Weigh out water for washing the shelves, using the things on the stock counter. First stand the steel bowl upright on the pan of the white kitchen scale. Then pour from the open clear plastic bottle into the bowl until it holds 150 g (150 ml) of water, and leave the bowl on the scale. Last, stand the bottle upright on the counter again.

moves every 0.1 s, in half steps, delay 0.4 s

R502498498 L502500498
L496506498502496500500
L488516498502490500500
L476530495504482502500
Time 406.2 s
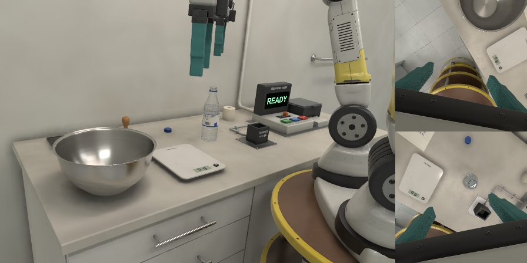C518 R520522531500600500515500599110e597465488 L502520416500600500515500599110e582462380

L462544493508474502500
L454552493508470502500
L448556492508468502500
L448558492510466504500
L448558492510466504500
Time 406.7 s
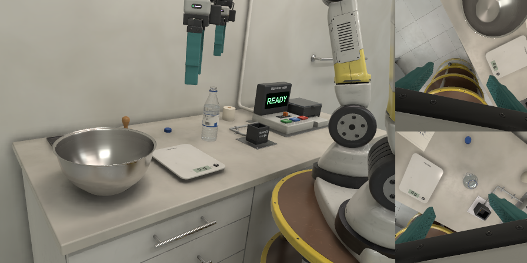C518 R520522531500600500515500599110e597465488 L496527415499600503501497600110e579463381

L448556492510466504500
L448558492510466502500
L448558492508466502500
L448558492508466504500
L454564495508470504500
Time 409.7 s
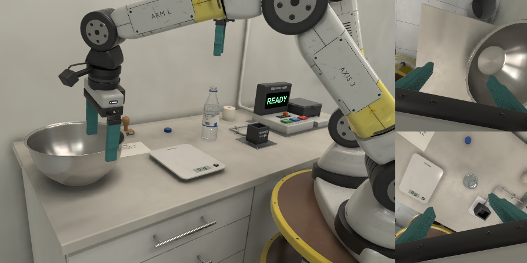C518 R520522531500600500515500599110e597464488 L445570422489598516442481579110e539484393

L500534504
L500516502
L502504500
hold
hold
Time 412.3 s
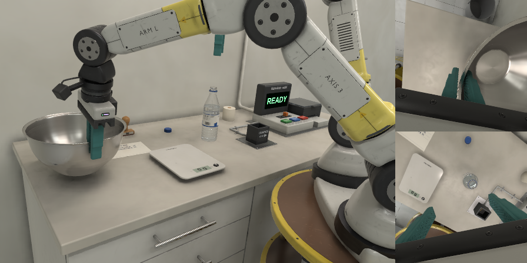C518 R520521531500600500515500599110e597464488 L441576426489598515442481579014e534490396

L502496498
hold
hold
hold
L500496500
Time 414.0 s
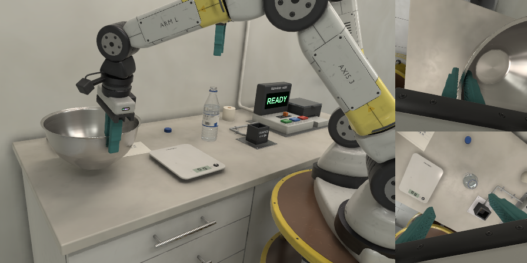C518 R520521531500600500515500599110e597464488 L456574433487598516442480579014e547479397

L595492543
L593492545
L593490545
L593490543
L591494543502500500500
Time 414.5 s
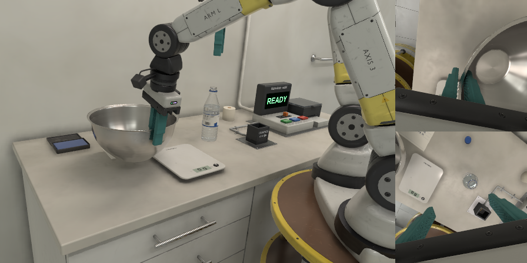C518 R520522531500600500515500599110e597465488 L481573446488598515442481579014e563469398

L577502536
L559510528502502500500
L538520515
L520528507
L508528502
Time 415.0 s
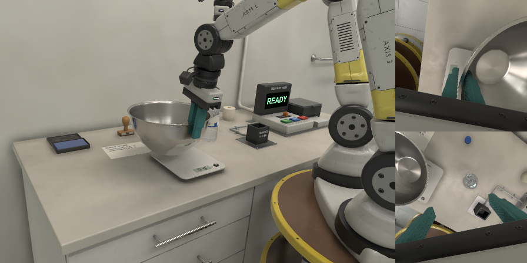C518 R520522531500600500515500599110e597465488 L506572459488598514441482579014e575465398

L504524500
L502512498
hold
hold
L502498498500500500500
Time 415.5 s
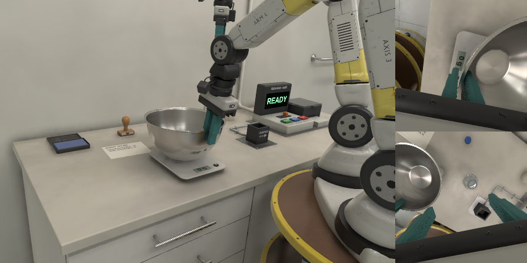C518 R520522531500600500515500599110e597465488 L513579462489598514442482579014e575465400

hold
hold
L500500498498500500537
hold
hold
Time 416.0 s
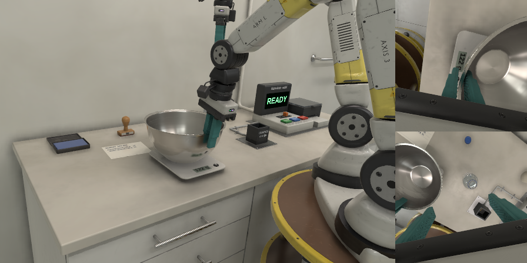C518 R520522531500600500515500599110e597465488 L513581462489598515442482579014e574465401

hold
L502500498
hold
L502496498
L504484496
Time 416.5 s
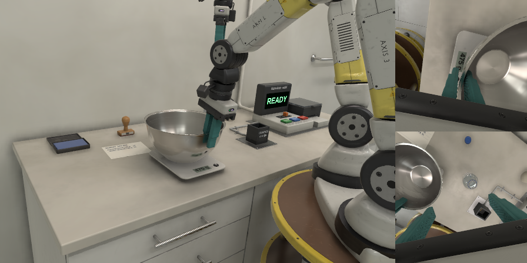C518 R520522531500600500515500599110e597465488 L513581462489598515442482579026e574465401

L506468492
L506448490
L508432486
L515430470
L521438453
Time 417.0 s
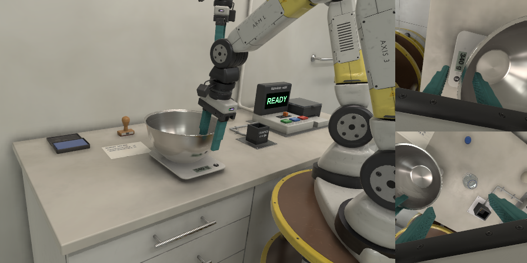C518 R520522531500600500515500599110e597465488 L514579462489598514442482579051e576465400

L526458433
L530476419
L528486419
L526488427
L520492445
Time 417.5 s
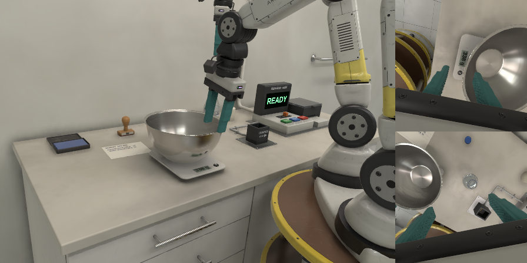C518 R520522531500600500515500599110e597465488 L517563456489598514442482579051e583462390

L513494464
L506496484
hold
L502500498
hold
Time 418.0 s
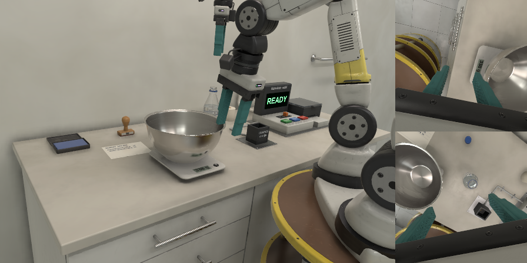C518 R520521531500600500515500599110e597465488 L524558436489598514442482579051e596460374

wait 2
R506510502500498506500
R510522506500496512500
R516534510499492520500
R518544515499488528500
R519550519499488532500
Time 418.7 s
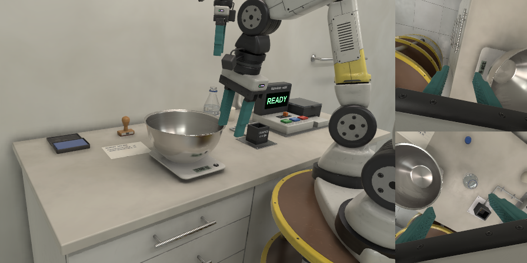C518 R520522531500600500515500599110e597465488 L524558434489598514442482579051e597460374

R519554519497486532500
R520554517497486532500
R522554517499486534500
R522552517499486534500
R522552517499486534500
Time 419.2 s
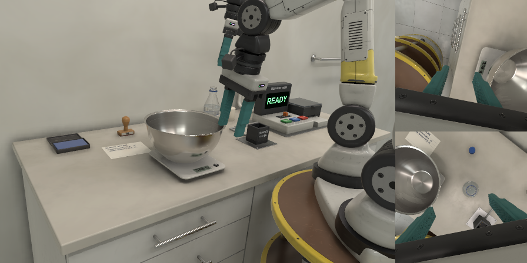C518 R524534535477597497505504600110e611462484 L524558434489598514442482579051e596460374

R521552519497486532500
R524552517497486532500
R524552517499486532500
R524550517499488532500
R522548517499488532500
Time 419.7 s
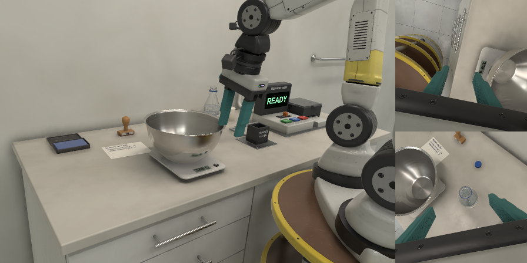C518 R530550540448585490489505599110e616461483 L524558434489598514442482579051e596460374

R520544515499488530500
R516532510499490522500
R510518504502494514500
R506508500502498508500
hold
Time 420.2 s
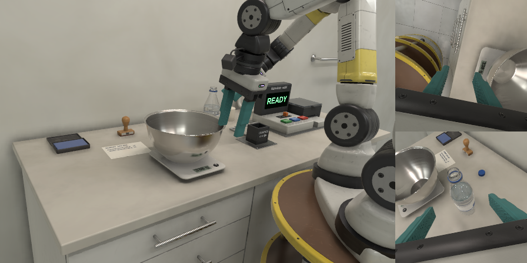C518 R535564546427566480476502597110e607465496 L524558434489598514442482579051e596460374

hold
hold
hold
hold
R502496496
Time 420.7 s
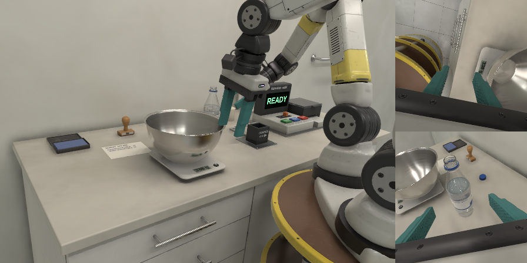C518 R537568547422558478472500596110e605468501 L524558435489598514442482579051e596460374

hold
hold
R502498498
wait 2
R492506494
R478518489
R464528485
R454534483
R452538483
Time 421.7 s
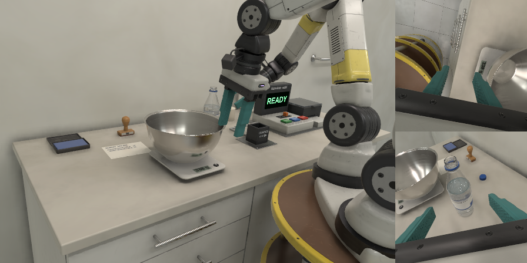C518 R537568547422559478472500596110e605467500 L524558435489598514442482579051e596460374

R452538483500500500500
R452536483
R454534483
R464528485
R476518489
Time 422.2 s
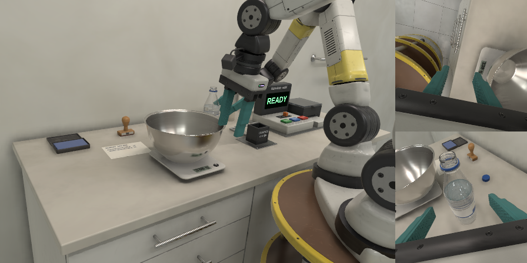C518 R526576543422559477472500596110e599470504 L524558435489598514442482579051e596460374

R488508494
hold
hold
hold
R502498498500500500493
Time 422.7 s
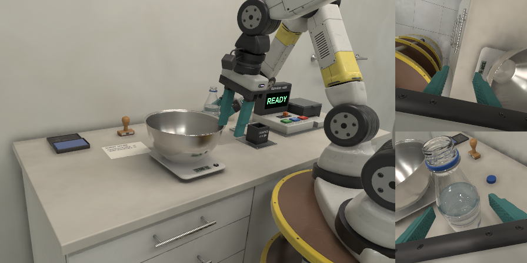C518 R515586539422559477472500596110e591474509 L524558435489598514442482579051e596460374

hold
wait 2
R502498498500500500493
hold
R502498498500500500493
hold
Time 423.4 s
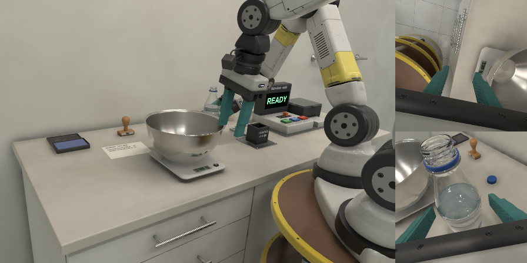C518 R515586539422559477472500596103e591474509 L524558434489598514442482579051e596460374

R502498498500500500493
hold
R502498498500500500493
hold
R502498498502500500493
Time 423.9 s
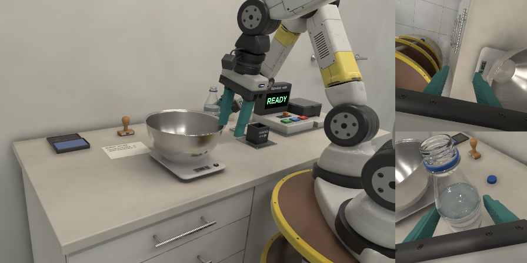C518 R515586539422559477472500596088e591474509 L524558435489598514442482579051e596460374

hold
R500498498500500500493
hold
R502498498500500500493
hold
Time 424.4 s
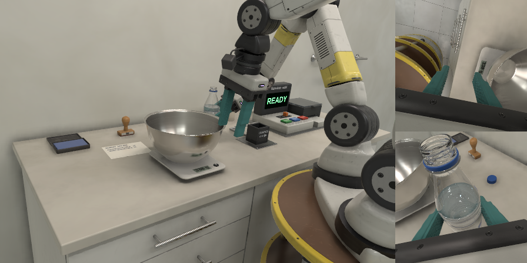C518 R515586540422559477472500596067e591474508 L524558435489598514442482579051e596460374

hold
hold
R502490498500500500493
R502472498
R500458498
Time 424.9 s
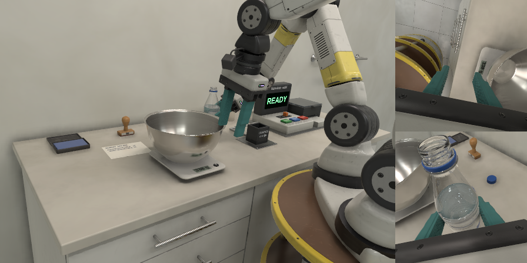C518 R515586540423559477472500596060e591474508 L524558435489598514442482579051e596460374

R502454496
R502464498
R502482498
hold
hold
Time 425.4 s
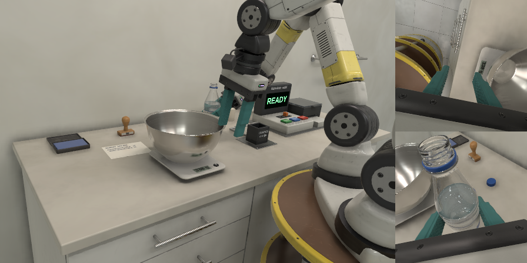C518 R515581540423559477472500596060e593472506 L524558435489598514442482579051e596460374

R502496496504498498500
R500494492508496494500
R500490488512492490500
R500488486516488486500
R498486484521486483500
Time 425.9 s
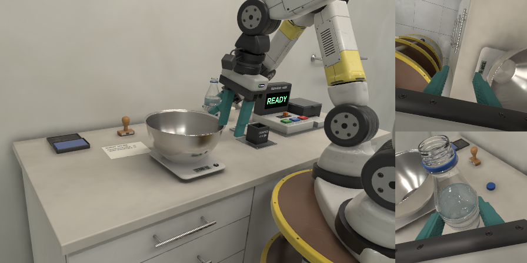C518 R515577540423559477472500596060e595471504 L524558435489598514442482579051e596460374

R497486482525486481500
R497484480527486481500
R499484482525484481500
R499484482525484481500
R498484484525484481500
